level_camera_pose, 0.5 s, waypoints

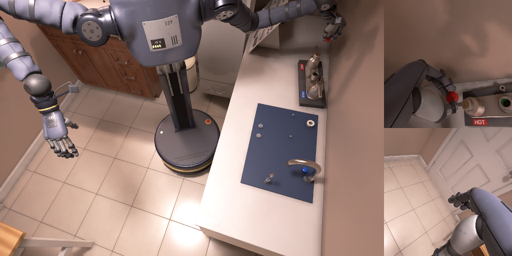R -495 688 351, 0 100 0, 21 0 -98, 96, tips 15 -12 123, 21 106 124, 4 106 125, -13 107 122, -28 104 102. L 593 752 880, -1 100 3, -98 -1 -17, 15, tips 15 -32 124, 24 -62 126, 6 -62 125, -10 -42 56, -22 -42 51. Base. Camera 1011, -7 87 48, 100 8 0
R376672338500600500521500402096t500500500i500500500m500500500r500500500l500500500 L648688470499600503402499483015t500500500i500500500m500500500r500500500l500500500 B500500500

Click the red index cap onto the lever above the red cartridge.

L651707478499600504401500483000t501486496i498507497m500506497
